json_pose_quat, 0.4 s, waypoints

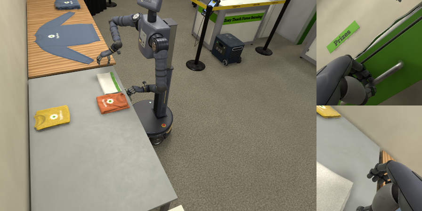R 425 -183 917, 25 -1 -97, 97 0 25, 65, tips 15 7 125, 21 87 125, 4 87 125, -13 87 122, -28 89 109. L 276 72 720, 82 0 -57, -57 1 -82, 5, tips 15 -38 123, 20 -57 124, 3 -58 124, -13 -58 122, -28 -57 109. Base. Camera 722 1495 2026, -34 -63 -69, -91 40 8
{"right": {"position": [0.425, -0.183, 0.917], "rotation": [0.091, 0.703, 0.700, 0.088], "gripper": 0.065, "thumb": [0.015, 0.007, 0.125], "index": [0.021, 0.087, 0.125], "middle": [0.004, 0.087, 0.125], "ring": [-0.013, 0.087, 0.122], "little": [-0.028, 0.089, 0.109]}, "left": {"position": [0.276, 0.072, 0.720], "rotation": [0.328, -0.623, 0.631, -0.325], "gripper": 0.005, "thumb": [0.015, -0.038, 0.123], "index": [0.020, -0.057, 0.124], "middle": [0.003, -0.058, 0.124], "ring": [-0.013, -0.058, 0.122], "little": [-0.028, -0.057, 0.109]}, "base": [0.000, 0.000, 0.000]}

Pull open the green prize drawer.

{"right": {"position": [0.424, -0.183, 0.917], "rotation": [0.092, 0.703, 0.700, 0.088], "thumb": [0.015, 0.007, 0.124], "index": [0.021, 0.086, 0.125], "middle": [0.004, 0.086, 0.125], "little": [-0.027, 0.088, 0.109]}, "left": {"position": [0.274, 0.072, 0.721], "rotation": [0.328, -0.625, 0.629, -0.326], "gripper": 0.000, "thumb": [0.019, -0.066, 0.110], "index": [0.020, -0.043, 0.119], "middle": [0.004, -0.049, 0.121], "ring": [-0.012, -0.051, 0.119]}, "base": [-0.009, 0.000, 0.000]}
